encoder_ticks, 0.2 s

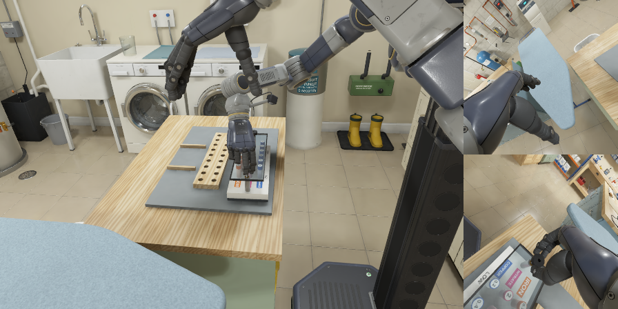R joints 21 48 -75 80 76 -71 -55, 414 44 127, 0 -1 -100, -23 97 -1, 20, tips 15 27 124, 24 61 126, 6 63 125, -10 43 56, -22 42 51. L joints 81 90 -48 106 87 -96 23, 419 362 472, 0 0 -100, -100 0 0, 96, tips 15 12 123, 21 -106 124, 4 -106 125, -13 -107 122, -28 -104 102. Torso joints 684. Base. Camera 321 816 627, 15 -85 -50, -99 -15 -5
2283,2597,1192,2955,2909,1236,1417,20,15,27,124,24,61,126,6,63,125,-10,43,56,-22,42,51,2974,3074,1496,3254,3032,955,2305,96,15,12,123,21,-106,124,4,-106,125,-13,-107,122,-28,-104,102,684,0,0,2048

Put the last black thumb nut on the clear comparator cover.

2168,2670,1224,2796,3046,1103,1117,5,17,48,117,22,51,122,5,54,122,-10,44,56,-22,42,51,2975,3073,1497,3254,3033,955,2305,96,15,12,123,21,-106,124,4,-106,125,-13,-107,122,-28,-104,102,684,0,0,2048
